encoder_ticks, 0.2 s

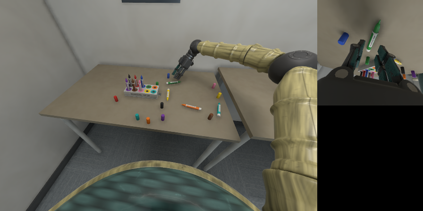R joints 106 24 67 67 -40 -72 102, 899 -19 76, -16 48 -86, -94 -34 -1, 38. Torso joints 449. Base. Camera 130 11 518, 68 10 -72, 14 -99 0
3255,2319,2809,2813,1591,1225,3210,38,449,0,0,2048

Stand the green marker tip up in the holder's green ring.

3253,2319,2808,2814,1590,1228,3209,38,448,0,0,2048
